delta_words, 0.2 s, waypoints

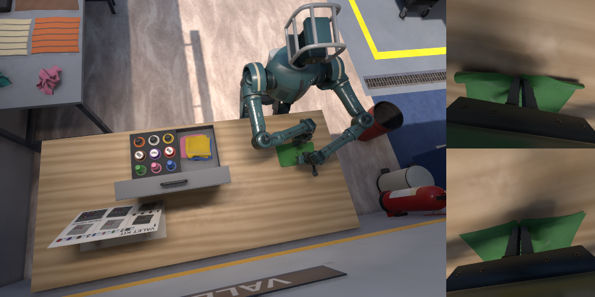R 581 1272 465, 4 98 -19, 99 0 16, 4. L 593 1272 359, -1 99 17, -100 0 -9, 7. Base. Camera 1287, 9 94 32, 99 -10 0

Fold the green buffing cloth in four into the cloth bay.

R down 4 tipaway 0 close 4 L right 2 down 5 away 1 ccw 1 close 4 B500500500
